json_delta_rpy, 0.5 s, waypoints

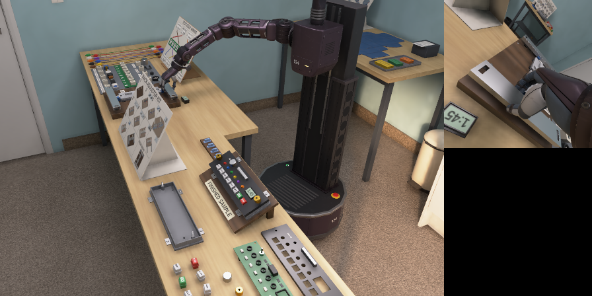R 528 -530 823, 0 -4 -100, 97 -24 1, 31, tips 13 18 104, 18 61 105, 4 61 105, -8 34 48, -17 32 46. Base. Camera 1489 1125 1707, -52 -65 -55, -78 62 0

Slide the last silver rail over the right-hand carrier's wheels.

{"arm": {"position": {"x": -1.1, "y": -4.0, "z": 0.7}, "rotation": {"roll": 0.0, "pitch": 0.0, "yaw": 0.5}, "grip": 0.20, "thumb": {"thumb_x": 5.1, "thumb_y": 40.6, "thumb_z": -19.2}, "index": {"index_x": -0.9, "index_y": -23.5, "index_z": -7.6}, "middle": {"middle_x": 0.1, "middle_y": -20.6, "middle_z": -8.5}, "ring": {"ring_x": -0.1, "ring_y": 0.1, "ring_z": -0.5}, "little": {"little_x": 0.4, "little_y": 0.0, "little_z": 0.3}}, "base": {"forward": -0.1, "left": 0.0, "turn_left": 0.0}}
